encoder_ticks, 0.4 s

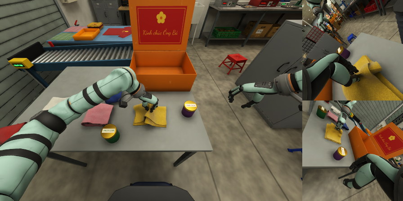R joints 81 113 -68 119 135 -54 -12, 461 -344 160, 0 -1 -100, 71 71 -1, 30, tips 13 18 104, 18 61 105, 4 61 105. L joints 71 38 -44 101 109 -89 3, 488 1 70, 0 0 -100, 0 100 0, 3, tips 11 -26 104, 19 -41 105, 4 -41 106. Torso joints 150. Base. Head 0 36. Camera 212 -1 475, 64 0 -77, 0 -100 0
2964,3328,1275,3399,3589,1438,1916,30,13,18,104,18,61,105,4,61,105,2858,2476,1542,3202,3287,1038,2088,3,11,-26,104,19,-41,105,4,-41,106,150,0,0,2048,2049,2453

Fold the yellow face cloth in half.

2964,3328,1275,3399,3589,1438,1916,30,13,18,104,17,61,105,4,61,105,2879,2483,1537,3203,3305,1024,2106,0,18,-66,82,14,-14,88,5,-25,97,150,0,0,2048,2049,2453
